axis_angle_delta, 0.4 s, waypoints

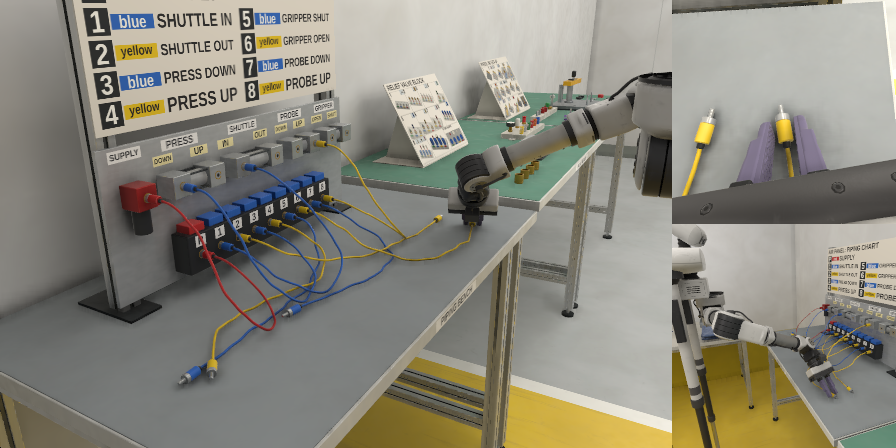R 662 -430 17, 21 -67 -71, -96 -29 0, 21. Base. Camera 231 880 488, 50 -80 -33, -85 -53 -3

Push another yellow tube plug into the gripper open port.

position: 0.0 0.0 0.0; rotation: -0.53 -0.76 0.38 0.1; gripper: 0.0
